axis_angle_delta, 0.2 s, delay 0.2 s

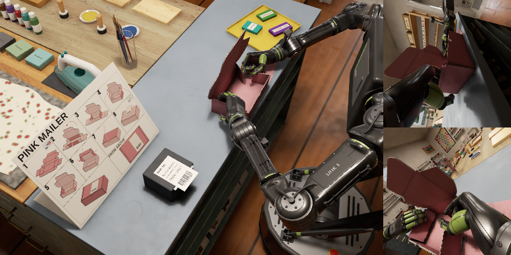R 439 -132 919, 17 98 -14, 98 -17 -2, 5, tips 21 32 123, 17 59 124, 6 43 73, -10 41 65, -22 39 58. L 487 62 905, 64 -33 -70, 13 94 -33, 39, tips 15 -26 123, 21 -81 125, 4 -80 125, -13 -78 122, -28 -75 109. Base. Camera 341 942 1955, 18 -59 -79, -96 -28 -1

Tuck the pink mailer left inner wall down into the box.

right position: -0.1 -0.3 -0.8; rotation: -0.66 0.58 -0.49 0.8; gripper: 1.4; thumb: -0.6 -0.6 0.1; index: -0.2 0.7 0.1; middle: 0.0 0.0 0.0; ring: 0.0 0.0 -0.1; little: 0.0 0.0 0.0
left position: 0.4 1.4 -1.6; rotation: 0.89 -0.32 0.31 1.1; gripper: 2.2; thumb: 0.0 -0.7 -0.1; index: 0.0 0.9 -0.1; middle: 0.1 0.6 -0.1; ring: 0.1 0.0 -0.1; little: 0.0 0.0 0.0
base: 0.0 0.0 0.0
